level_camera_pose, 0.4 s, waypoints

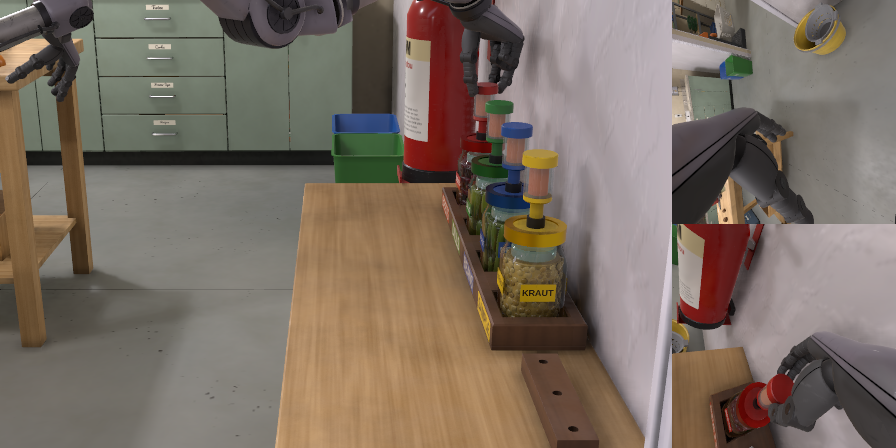R 239 284 1503, -1 100 1, 77 1 64, 39, tips 13 19 124, 23 73 125, 5 73 125, -12 42 56, -28 40 51. L -559 327 1740, -68 73 3, -45 -39 -80, 96, tips 15 12 123, 26 -105 124, 5 -106 125, -16 -106 122, -40 -102 103. Base. Camera 507, 0 33 95, 100 0 0
R560571626499600501577501564039t500500500i500500500m500500500r500500500l500500500 L360582685432573503455461420096t500500500i500500500m500500500r500500500l500500500 B500500500

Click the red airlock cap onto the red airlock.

R552564622499600501577501564049t501496500i501505500m500505500r500498509l500497508
